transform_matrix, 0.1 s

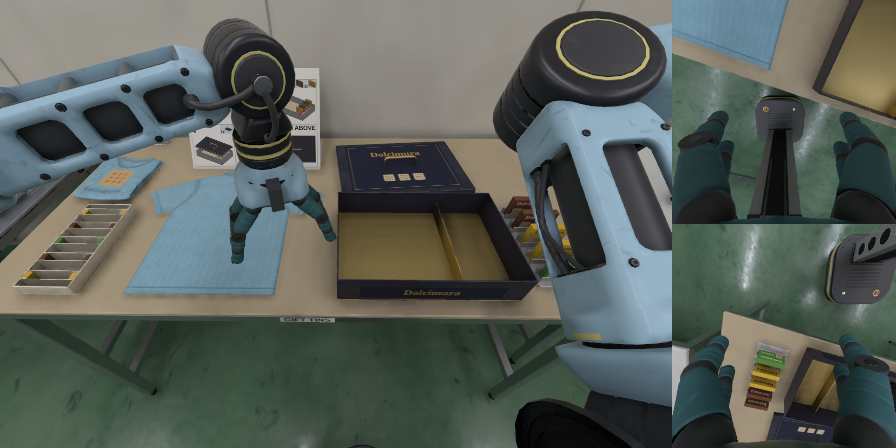R 184 -573 250, 0 0 -100, 0 100 0, 112, tips 19 -66 131, 19 66 131, -19 66 131, -19 -66 131. L 410 -34 247, 0 0 -100, 0 -100 0, 112, tips 19 66 131, 19 -66 131, -19 -66 131, -19 66 131. Base. Head -17 46. Camera 128 -27 554, 66 -21 -72, -30 -95 0
right matrix: -1.000 0.000 -0.002 0.184 0.000 1.000 0.001 -0.573 0.002 0.001 -1.000 0.250; gripper: 0.112; thumb: 0.019 -0.066 0.131; index: 0.019 0.066 0.131; middle: -0.019 0.066 0.131; ring: -0.019 -0.066 0.131
left matrix: 1.000 0.000 -0.001 0.410 0.000 -1.000 0.001 -0.034 -0.001 -0.001 -1.000 0.247; gripper: 0.112; thumb: 0.019 0.066 0.131; index: 0.019 -0.066 0.131; middle: -0.019 -0.066 0.131; ring: -0.019 0.066 0.131
base: 0.000 0.000 0.000
head: -0.303 0.805

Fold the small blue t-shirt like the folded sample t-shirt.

right matrix: -1.000 0.000 -0.001 0.184 0.000 1.000 0.002 -0.574 0.001 0.002 -1.000 0.249
left matrix: 1.000 0.000 -0.001 0.410 0.000 -1.000 0.003 -0.035 -0.001 -0.003 -1.000 0.247
base: 0.032 0.038 -0.043
